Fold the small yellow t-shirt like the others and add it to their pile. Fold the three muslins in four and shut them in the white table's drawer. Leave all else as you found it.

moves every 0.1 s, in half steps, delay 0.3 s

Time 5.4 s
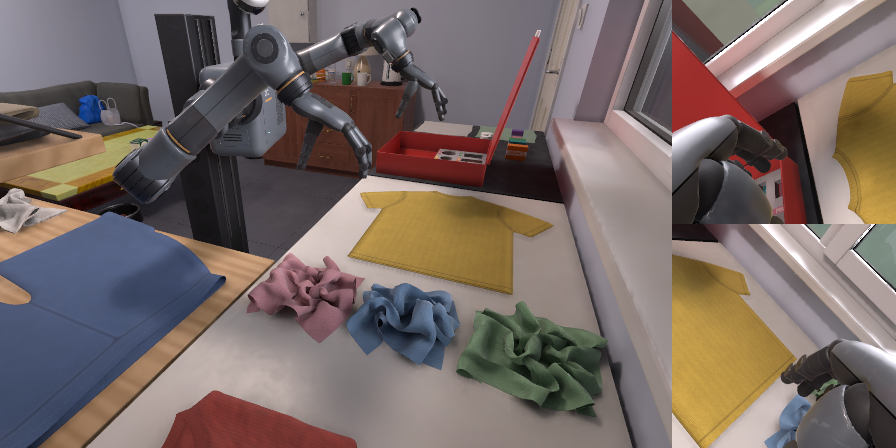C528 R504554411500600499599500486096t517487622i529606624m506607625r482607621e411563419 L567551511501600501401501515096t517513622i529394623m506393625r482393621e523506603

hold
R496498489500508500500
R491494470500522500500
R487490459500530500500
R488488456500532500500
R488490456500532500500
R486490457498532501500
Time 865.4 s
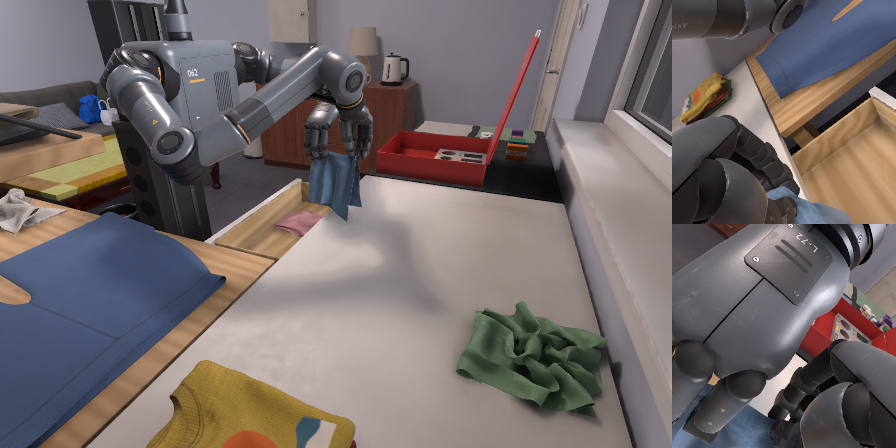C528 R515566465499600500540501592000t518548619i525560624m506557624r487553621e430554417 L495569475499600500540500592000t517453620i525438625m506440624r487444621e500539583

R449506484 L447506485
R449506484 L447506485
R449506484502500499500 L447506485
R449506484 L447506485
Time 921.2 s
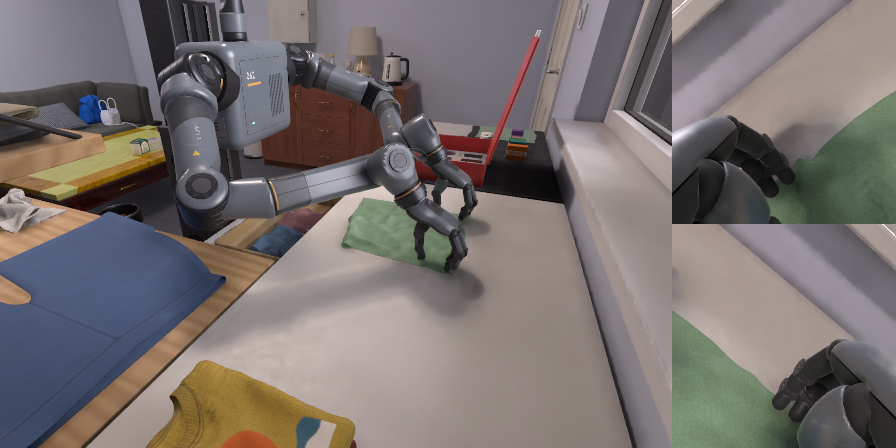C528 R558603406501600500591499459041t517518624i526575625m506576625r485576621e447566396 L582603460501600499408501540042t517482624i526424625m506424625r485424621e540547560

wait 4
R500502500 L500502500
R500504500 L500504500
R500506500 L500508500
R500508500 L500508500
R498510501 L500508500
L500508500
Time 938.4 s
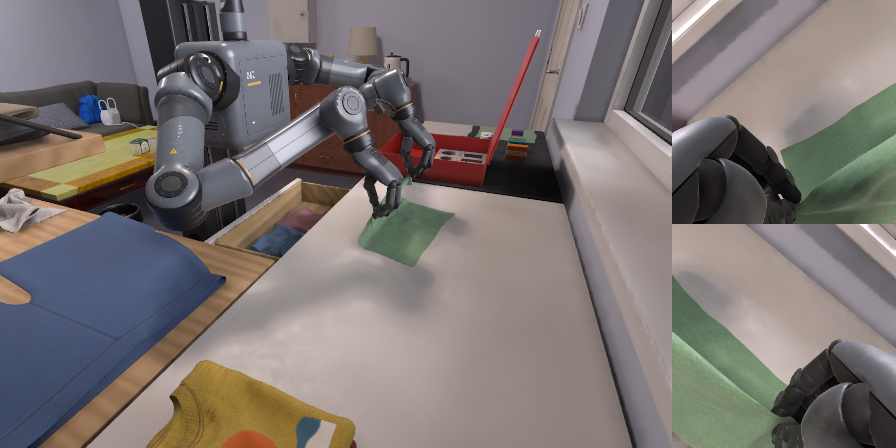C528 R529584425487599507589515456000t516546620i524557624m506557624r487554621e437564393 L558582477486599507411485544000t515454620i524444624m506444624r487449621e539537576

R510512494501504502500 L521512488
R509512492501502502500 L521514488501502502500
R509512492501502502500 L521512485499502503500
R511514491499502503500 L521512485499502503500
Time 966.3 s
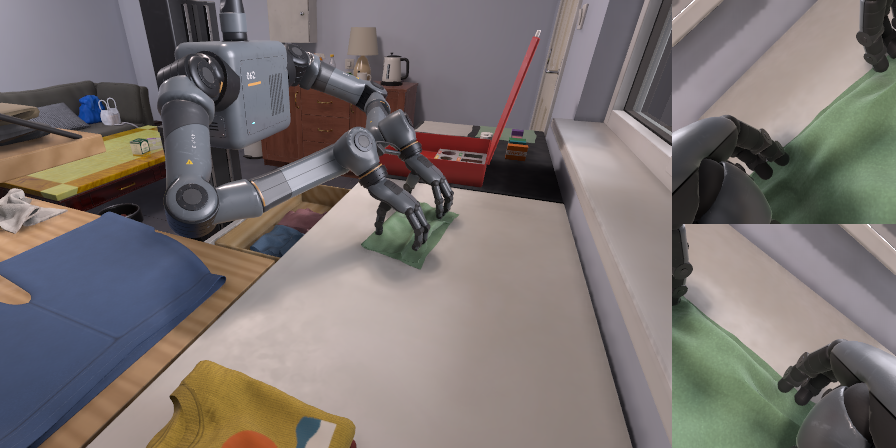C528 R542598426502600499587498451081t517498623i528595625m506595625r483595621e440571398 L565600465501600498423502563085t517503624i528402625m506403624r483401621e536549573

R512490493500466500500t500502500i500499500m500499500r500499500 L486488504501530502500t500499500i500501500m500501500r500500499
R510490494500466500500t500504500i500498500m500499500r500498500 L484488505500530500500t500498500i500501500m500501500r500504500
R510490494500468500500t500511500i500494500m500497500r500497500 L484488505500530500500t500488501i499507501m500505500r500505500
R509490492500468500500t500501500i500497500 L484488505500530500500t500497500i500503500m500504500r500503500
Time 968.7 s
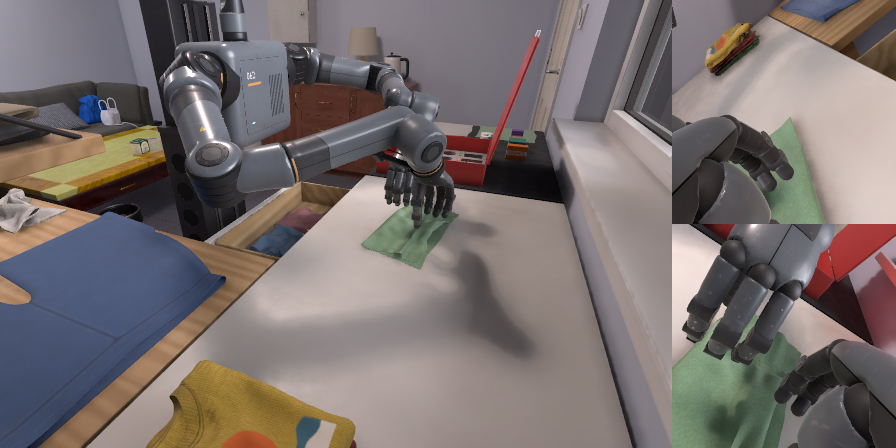C528 R556590429500600501561500579054t517512624i527582625m506582625r484583621e457553392 L546591460499600500541500591054t517489624i527419625m506418625r484418621e542534567

R510520520497494499500 L489520478500508500500
R512522523498494501500 L487522475500510500500
R512520523500492500500 L489520474498510501500
R512522523500492500500 L488520472498510501500e501506471
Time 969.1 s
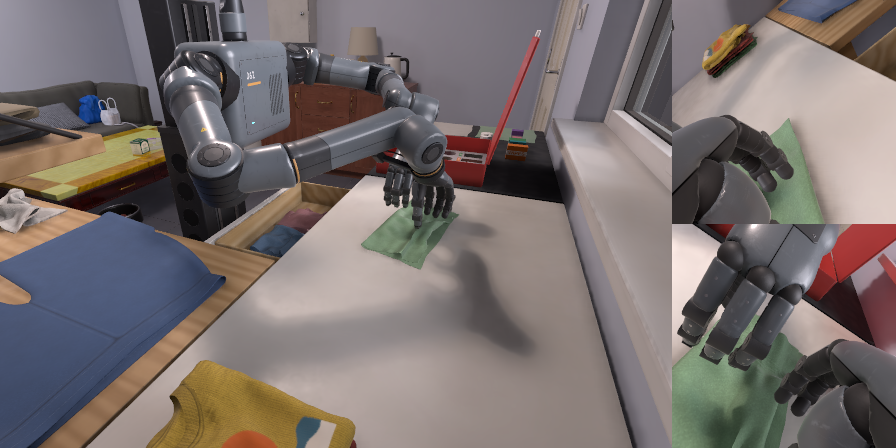C528 R557592431500600500559500581054t517512624i527582625m506582625r484583621e459554393 L545593457499600500543500590054t517489624i527418625m506418625r484418621e542535565

R511522522499494498500 L487522475499508498500e501504471
R507522515499496498500 L491522485499506498500e499510479
R502522508500496500500 L496522493500504500500
R500522504 L498520497
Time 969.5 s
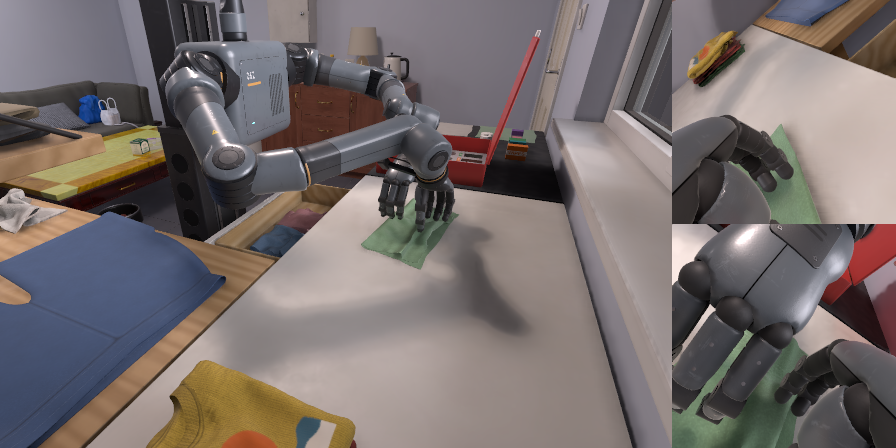C528 R560597436500600499555501584054t517512624i527582625m506582625r484583621e463555396 L542598452499600499550501587055t517489624i527418625m506418625r484418621e542537558

R500520504500498500500 L499520498500502500500
R499512503 L497514499
hold
R500500500
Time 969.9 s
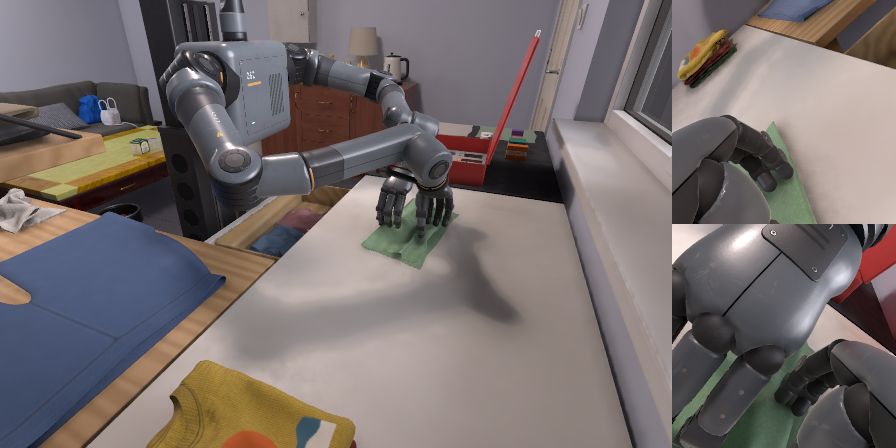C528 R560601437500600499553501585054t517512624i527582625m506582625r484583621e463557398 L542602450499600500552501585055t517489624i527418625m506418625r484418621e542540556

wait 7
R500502500
R500504500 L500504500
R498508501 L500508500
R498508501 L500508500
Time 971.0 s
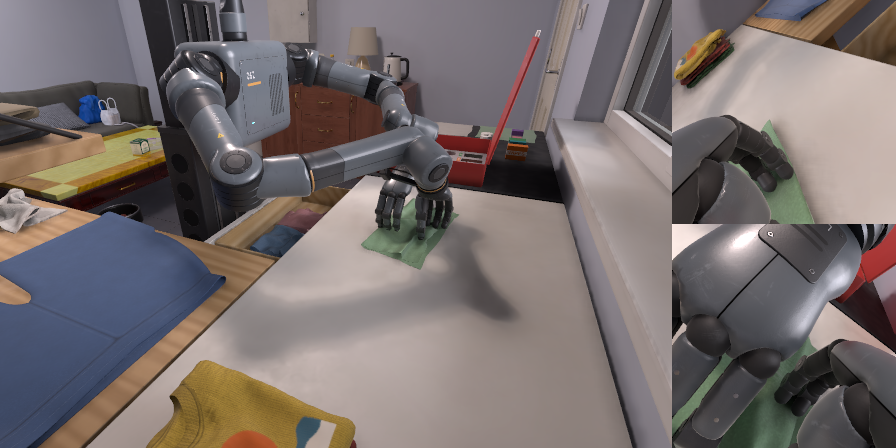C528 R560602437500600499553501585054t517512624i527582625m506582625r484583621e463557398 L542603450499600499552501585055t517489624i527418625m506418625r484418621e542540556

R500508500 L500508500
R500508500 L500508500
R499508498 L500510500
Rm500501501 Lt500499500
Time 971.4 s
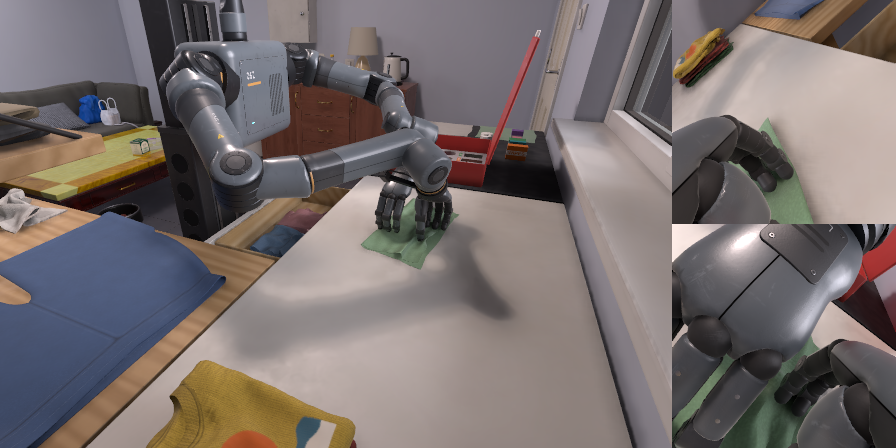C528 R560603437500600499553501585054t517511624i527582625m506582624r484583621e463558398 L542604450499600499552501585055t517489624i527418625m506418625r484418621e541541556

hold
R499510498
Ri500501500m500502501
hold
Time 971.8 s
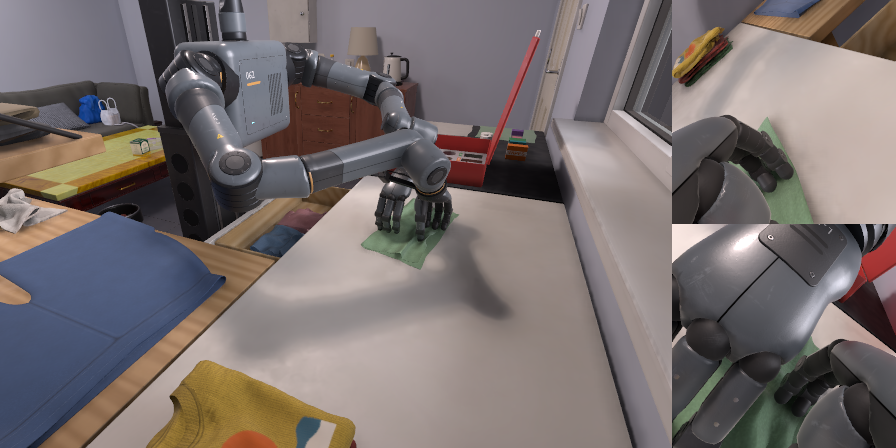C528 R560603437501600500553500585053t517511624i527582625m506581624r484583621e463558398 L542605450500600500552500585055t517489623i527418625m506418624r484418621e541541555

hold
Lt501498500
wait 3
R501510497501500502500m500503501
L501508502t500497501
Lm500500501
R500510500t500504500i500498500m500499500r500495500 Lt500495500i500502500m500501500r500505500
Rt501512499i499493500m500497500r501494500 Lt501486498i499508499m500504499r501506500
Rt502524496i499487498m500493499 L500510500t502474495i499514498m500507498
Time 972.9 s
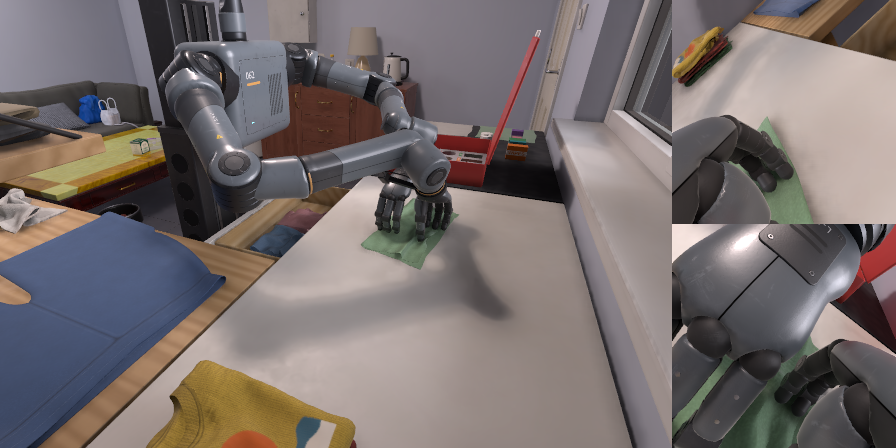C528 R560603437501600500553499585054t517512624i527582625m506582624r484583621e463558398 L542605450500600500552500585054t517489624i527418625m506418625r484418621e541541555

Rt503535491i498480496m500489498r500496500 Lt503464490i498520497m500512498r500504500
R501510497500500500500t503530491i499482496m500488498r501494500 Li499516497m500511498r501506500
Rt501513496i499490498m500491499r501492500 Lt501489497m500509499r501508500
Rt500500501i500497500m500495501 L501506502t500501502i500502500m500504501
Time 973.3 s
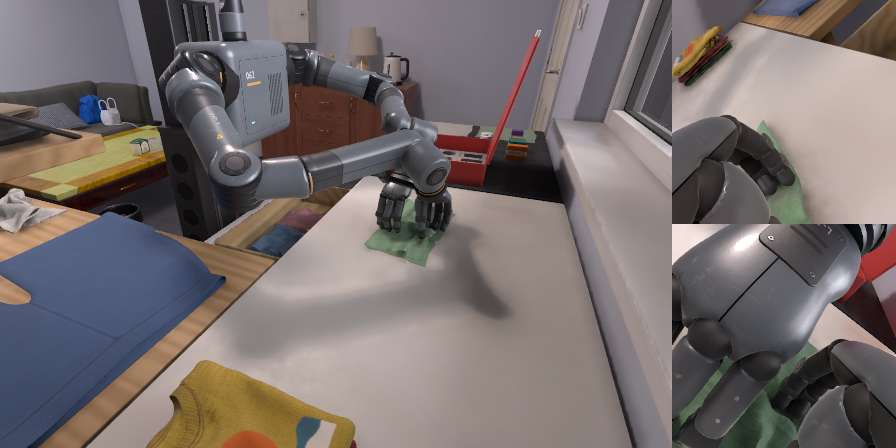C528 R560604437501600500553499585022t518534620i526569623m506575623r485576621e463558398 L542605450500600500552500585020t518465620i526432623m506425623r485424621e541541555

Rt499488505i500503502m500501502r500499500 Lt499511505i500496502m500498502r500501500
R499506498t498480506i501508502m500504502r500503500 Lt499520506i501491503m500495502r500497500
Rt498479505i501510502m500505502 L501506502500500500500t498521505i501489502m500495502
R499508498501500502500t499487503i501508502m500503502r500501500 L500508500t499514503i501491502m500497502r500499500
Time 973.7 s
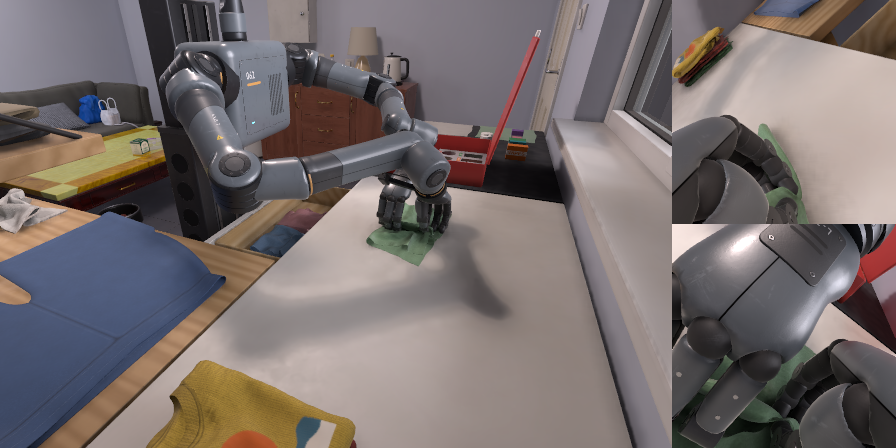C528 R560604437502600500553499585006t519542618i525562622m506567622r485569621e463558398 L542605450500600499552501585005t518458618i525438622m506433622r485431621e541542556

Rt499491502i500505502m500502502r500499500 Lt499511502i500495501r500501500
R501512497t500499501i500502501r500495500 Lt500503502m500499501r500504500
Rt500506500i500498500m500499500r501494500 Lt500495500i500503500m500501500r500505500
Rt501517496i499492498m500496499 Lt501484496i499509498m500504499
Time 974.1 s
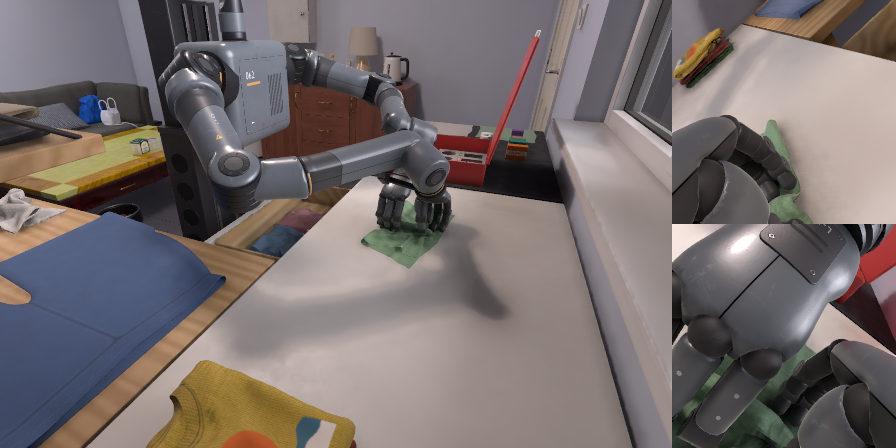C528 R560603437502600501553498585027t517526623i526570625m506570624r485572621e463558398 L541605450500600499552501585027t517472622i526428625m506429624r485428621e541542556

R501512497t503528491i499485496m500493498 L503512501499500503500t503472489i499517495m500508497
R501510497t504531487i499482494m500490497r500498500 Lt504469486i499518494m500510497r500502500
Rt503521490i499487496m500492498r500497500 L501506502t503479490i499513496m500508498r500503500
Rt502516492i499486495m500493498r500497500 L501506502t503484493i499512496m500506499
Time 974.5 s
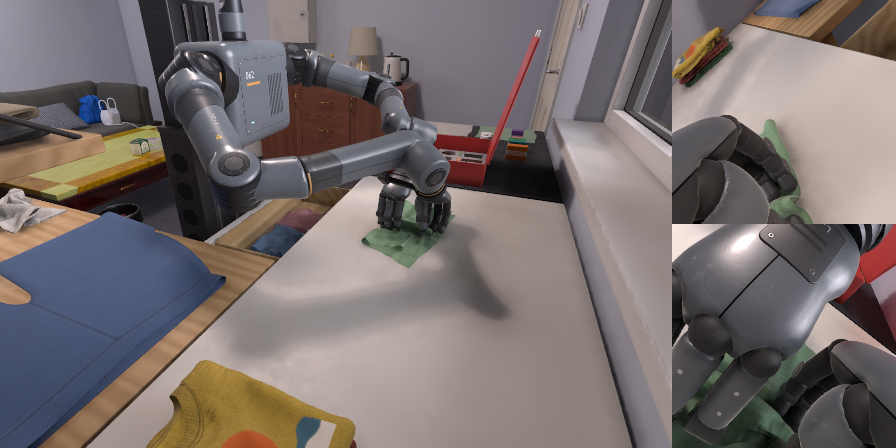C528 R560604437501600501553499585006t518541620i525563623m506566623r486566621e463558398 L542605450499600499552502585006t518458619i525437623m506433623r486433621e541542556

R499508498t502514493r500497500 L500508500i499514496m500506499r500503500
R499510498t502516492i499484495m500492498r500497500 Lt503483492i499515495m500507498r500504500
Li499516495
Rt502517491i499483494r500498500 L500510500t504482491i499517494m500507498r500503500
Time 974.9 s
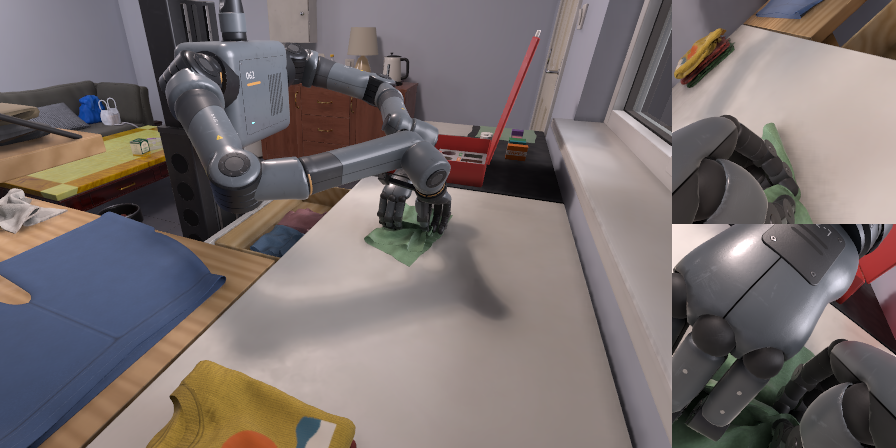C528 R560604437501600501553498585000t519548617i525562623m506563623r486563621e463558398 L542605450499600498552502585000t517452617i525438623m506438622r486436621e541542556

Rt503518490i499482493m500491497r500498500 L500510500500500500500t504481490m500507498r500502500
Rt503519490 Lm500508498r500502500
Li499518493m500508497r500502500
R501510497501500502500m500491497r500499500 Lt504480489
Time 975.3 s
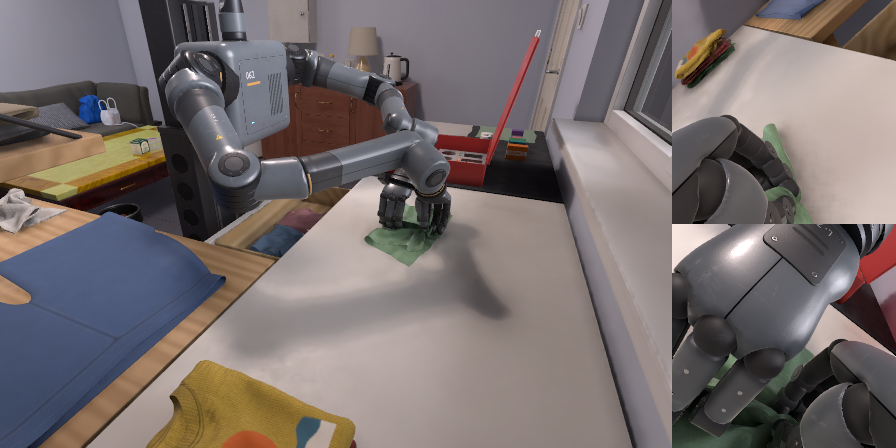C528 R560603437502600501553498585000t518548618i525562624m506562623r486560621e463558398 L542605450499600498552502585000t517452618i525439623m506439623r486440621e541542556

hold
hold
Rt503519490i498481493
Lm500508497
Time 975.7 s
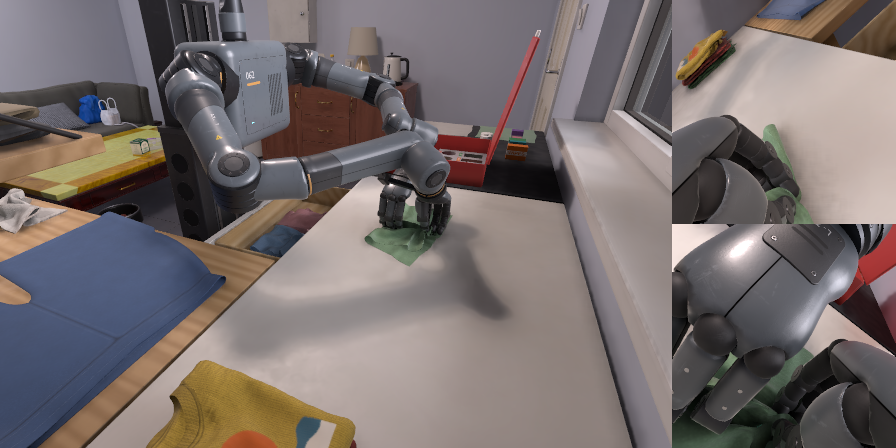C528 R560603437502600502553498585000t518548618i525562624m506562624r486558621e463559398 L542605450499600497552503585000t517452618i525439624m506440623r486442621e541542556

Lr500501500
Rt503520489m500490496r500499500
Lt504479489
hold
Li498519493
L498510501r500501499
Lm500509496
R498510497498500501500 Lt504478488r500502500
hold
R501510497 Li498520492
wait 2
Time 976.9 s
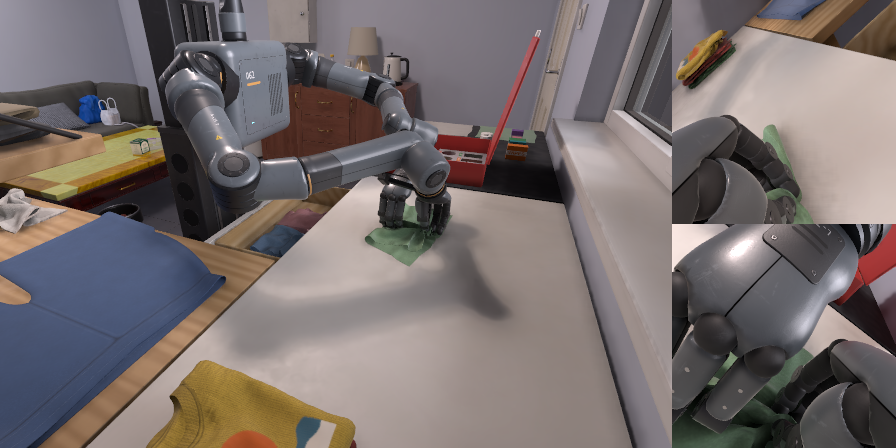C528 R560603437502600501553498585000t518548618i525562624m506562624r487557621e462559398 L542605450499600497552503585000t517452619i525439624m506440624r487443621e541542556

R501492497 L499492503
R501474497499498503500 L499474503503500501500
R503458498i498480492 L499460498
R503452501498498501500t503520489r500499500 L497454499502498499500m500509496
R499454503499496503500 L497456502502496499500
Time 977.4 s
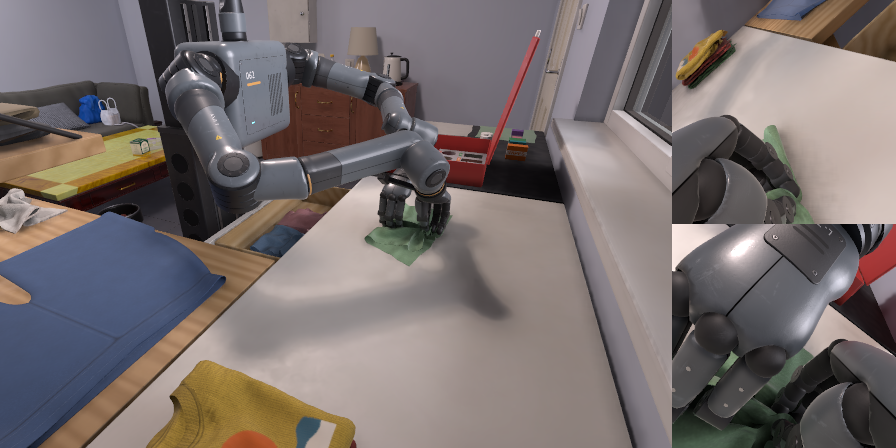C528 R560602437501600501553498585000t518548618i525562624m506561624r487557621e463558397 L542604451499600498552502585000t517452619i525439624m506440624r487444621e542541557

R500456504501494502500 L497458502
R500458504500494500500m500490496 L497456502500496500500
R499456505 L494456501500494500500
R499454505498496501500 L494456501502494499500e504472507
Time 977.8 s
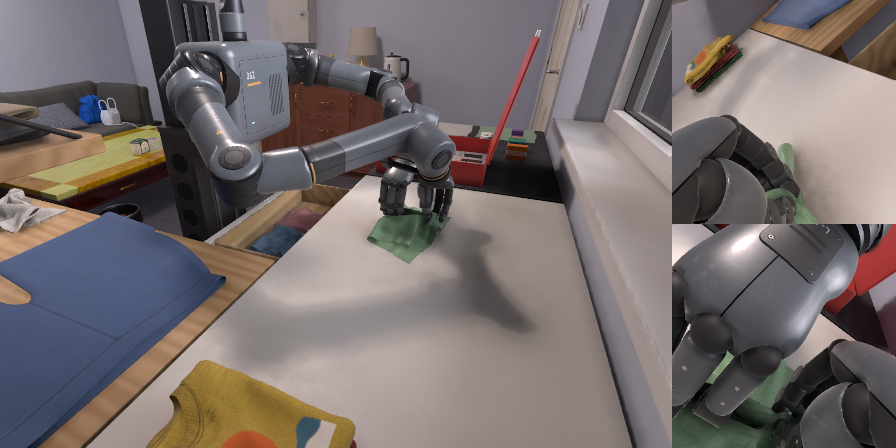C528 R560592438500600501550499587000t518548618i525562624m506561624r487557621e465554397 L541594451499600499550501586000t517452619i525439624m506440624r487444621e543537558

R499454505498494501500t503521489 L494456501503494501500e504474502
R500454504500494500500 L497458502501494502500e503476505
R500456504500494500500 L497458502500496500500
R500454507498494501500i498479491r500499500 L495456503500496500500
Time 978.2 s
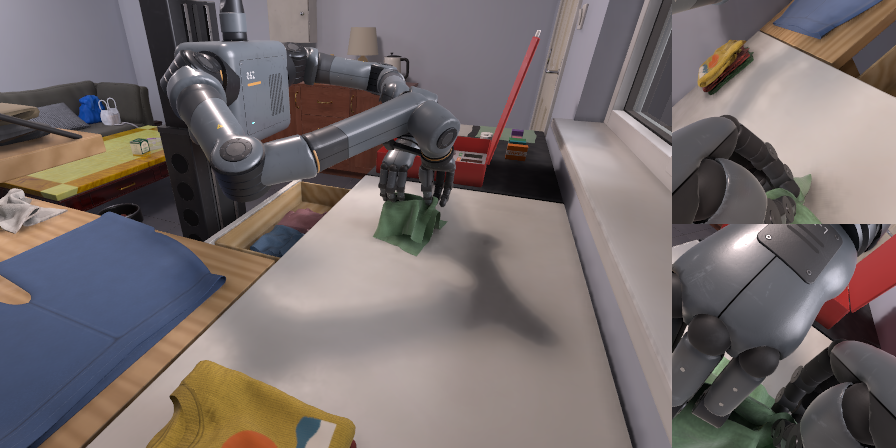C528 R560583439500600500547500588000t518548618i525562624m506561624r487556621e467550396 L541584451500600500547500588000t517452619i525439624m506440624r487444621e543531559

R500454507498496501500m500489495 L495456503502494499500
R499456505500496500500 L495458503502494499500
R499460505500494500500 L494462501500496500500
R501474502 L497476499500498500500
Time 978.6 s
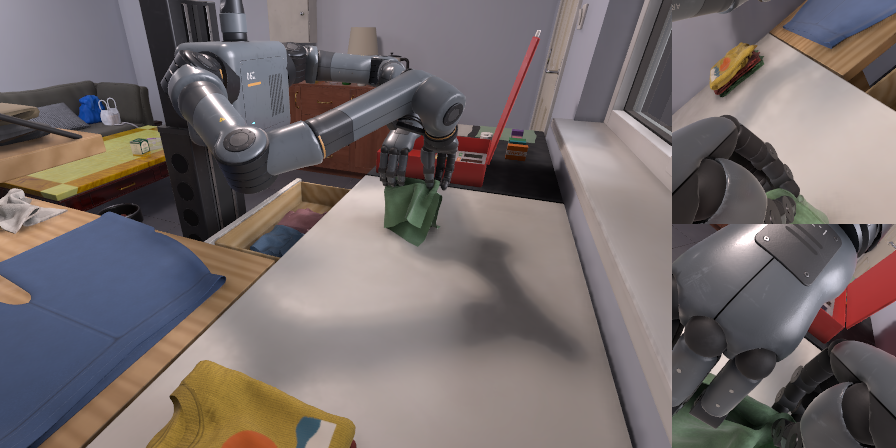C528 R559573440499600500543501590000t518549619i525562624m506561624r487556621e470546396 L540575451499600500543500590000t517452619i525439624m506440624r487444621e544527561

hold
hold
R501500502
L498500501
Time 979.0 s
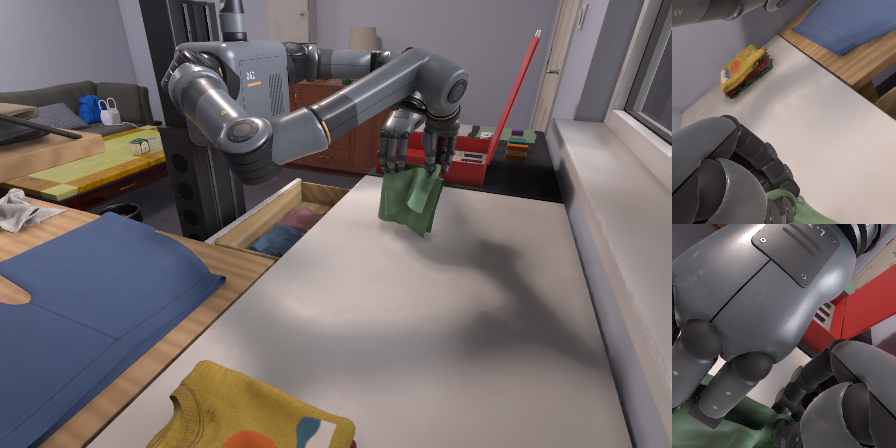C528 R559566441499600499540501592000t518549619i525562624m506561624r487556621e471544396 L539568452500600500540500592000t517452619i525439624m506440624r487444621e544524561

hold
hold
hold
hold
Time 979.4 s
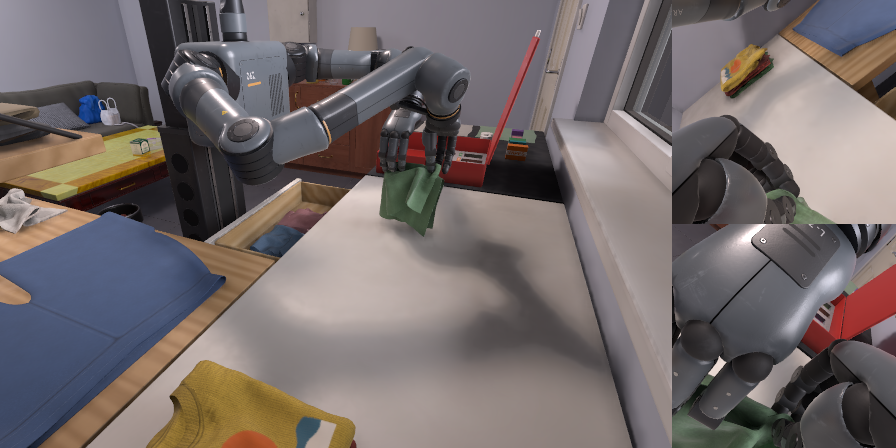C528 R559566441499600500540501592000t518549619i525562624m506561624r487556621e471544396 L539568452500600500540500591000t517452619i525439624m506440624r487444621e544524561

hold
hold
hold
hold
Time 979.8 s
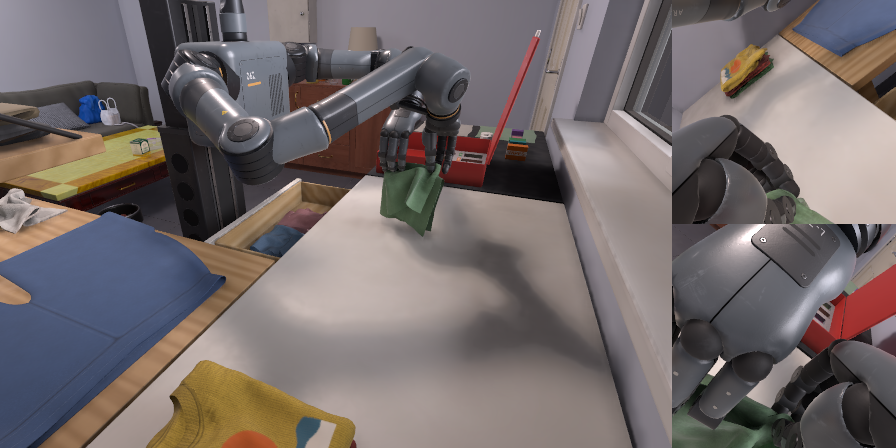C528 R559566441499600500540501592000t518549619i525562624m506561624r487556621e471544396 L539568452500600500540500591000t517452619i525439624m506440624r487444621e544524561

hold
hold
hold
hold
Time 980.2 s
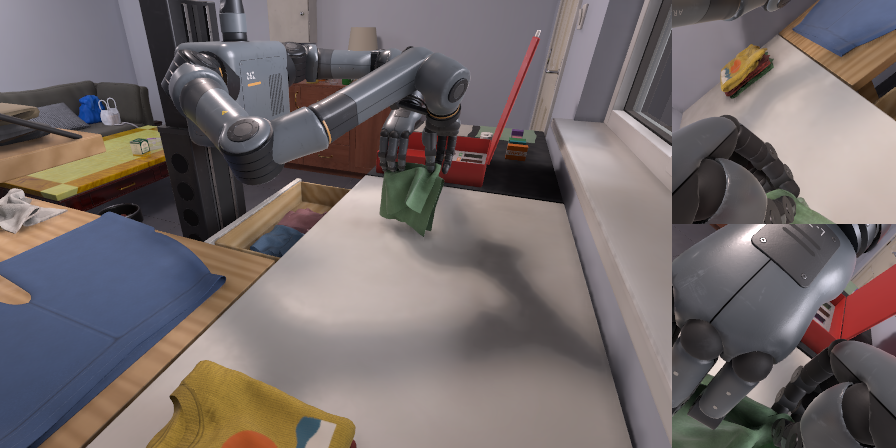C528 R559566441499600500540501592000t518549619i525562624m506561624r487556621e471544396 L539568452500600500540500591000t517452619i525439624m506440624r487444621e544524561

hold
hold
hold
hold
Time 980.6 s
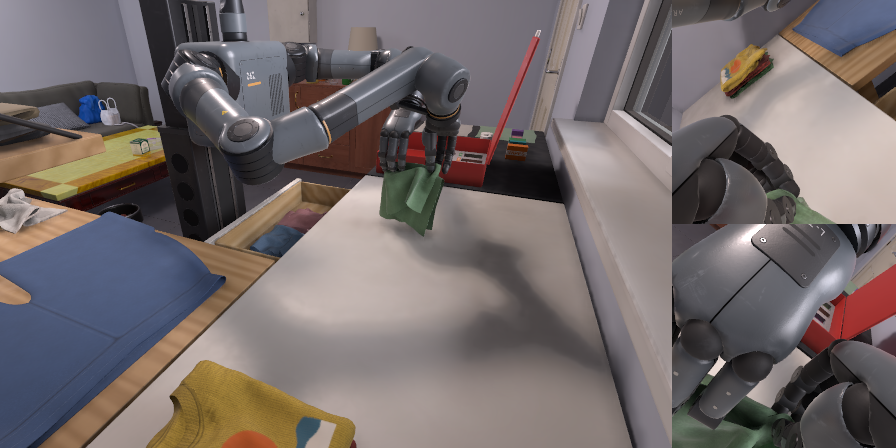C528 R559566441499600500540501592000t518549619i525562624m506561624r487556621e471544396 L539568452500600500540500591000t517452619i525439624m506440624r487444621e544524561

hold
hold
hold
B497500500
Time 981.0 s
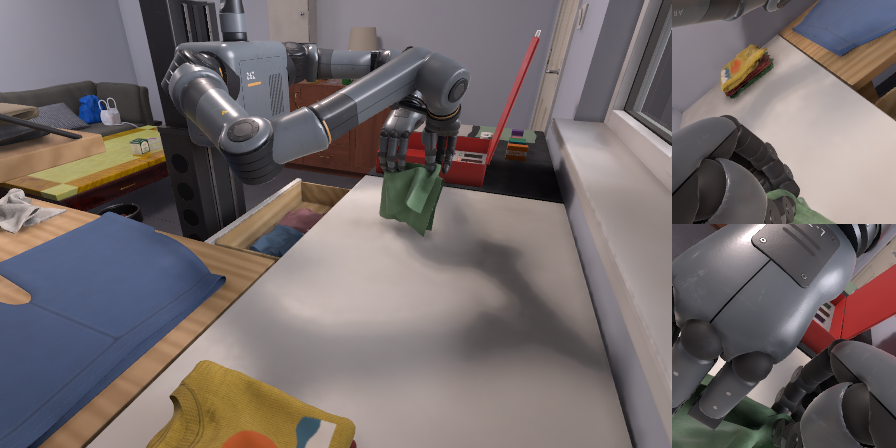C528 R559566441499600500540501592000t518549619i525562624m506561624r487556621e471544396 L539568452500600500540500591000t517452619i525439624m506440624r487444621e544524561

B488500500
B476500500
B463500500
B452500499
B444500499
